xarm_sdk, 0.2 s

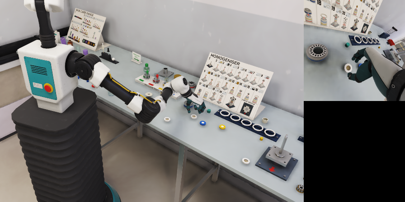R 391 -629 52, 0 0 -100, 42 -91 0, 45, tips 15 17 124, 24 77 125, 7 76 125, -10 40 66, -21 39 59. Base. Camera -993 -837 1017, 79 27 -55, 34 -94 2
arm.set_servo_cartesian([390.6, -629.1, 52.2, -180.0, -0.1, 24.8])
arm.set_gripper_position(396)
arm.move_thumb(15.3, 16.7, 124.2)
arm.move_index(23.8, 76.6, 125.4)
arm.move_middle(6.6, 76.3, 125.4)
arm.move_ring(-9.6, 40.0, 66.0)
arm.move_little(-20.9, 38.7, 59.3)
base.move(0.0, 0.0, 0.0)

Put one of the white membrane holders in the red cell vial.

arm.set_servo_cartesian([390.9, -629.1, 49.4, -180.0, -0.1, 24.8])
arm.move_thumb(15.4, 16.8, 124.3)
arm.move_middle(6.4, 75.8, 124.9)
arm.move_ring(-9.7, 40.1, 65.6)
arm.move_little(-20.7, 38.6, 59.2)
base.move(0.0, 0.1, 0.0)
